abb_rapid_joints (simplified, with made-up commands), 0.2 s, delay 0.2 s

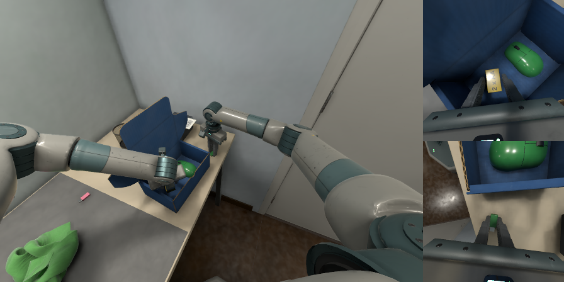R joints 60 29 -68 74 -117 88 -79, 695 -232 13, 0 0 -100, 88 48 0, 19. L joints 85 12 -120 108 -130 72 118, 577 18 26, 41 5 -91, 12 -99 0, 50. Torso joints 881. Base. Camera 134 -28 694, 67 -23 -71, -33 -94 0
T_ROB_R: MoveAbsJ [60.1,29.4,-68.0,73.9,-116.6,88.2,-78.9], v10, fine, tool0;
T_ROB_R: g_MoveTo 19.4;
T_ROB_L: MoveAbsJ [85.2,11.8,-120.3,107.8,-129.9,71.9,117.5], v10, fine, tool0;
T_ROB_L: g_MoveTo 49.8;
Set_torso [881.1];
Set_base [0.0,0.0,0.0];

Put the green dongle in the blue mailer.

T_ROB_R: MoveAbsJ [64.2,31.4,-66.6,80.1,-113.2,94.3,-89.5], v200, fine, tool0;
T_ROB_R: g_MoveTo 0.2;
T_ROB_L: MoveAbsJ [92.6,13.6,-115.9,113.5,-121.7,75.1,114.6], v300, fine, tool0;
Set_base [0.0,-0.3,0.0];
